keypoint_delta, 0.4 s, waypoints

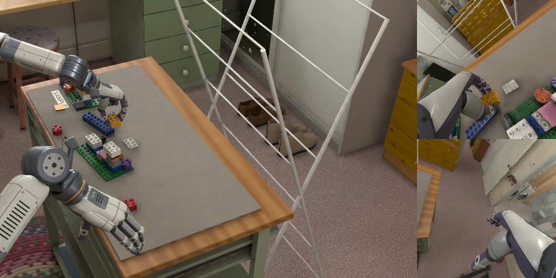R -165 919 858, 0 100 0, 100 0 -9, 96, tips 15 -12 123, 21 106 124, 4 106 125, -13 107 122, -28 104 102. L -257 1126 1562, 1 100 1, -85 1 -52, 29, tips 15 -24 124, 24 -66 126, 6 -68 125, -10 -41 61, -22 -40 56. Base. Camera 1214, 2 61 79, 100 -4 0

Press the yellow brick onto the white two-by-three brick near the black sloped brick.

R500500500 L449495439515499502485500494t501495499i499505499m500501500r500501500l500500500 B500500500
